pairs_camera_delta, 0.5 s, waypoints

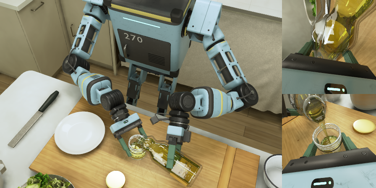R -10 202 993, 48 86 -15, -84 41 -36, 71. L 106 230 881, -16 98 -13, 31 18 93, 84. Camera 1910, 1 -65 -76

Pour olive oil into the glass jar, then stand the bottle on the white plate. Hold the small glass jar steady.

R: position x=+0 y=+0 z=+0 grip=-10 | L: position x=+0 y=-4 z=-3 rotation rx=-0.7 ry=+0.6 rz=-0.6 grip=-10
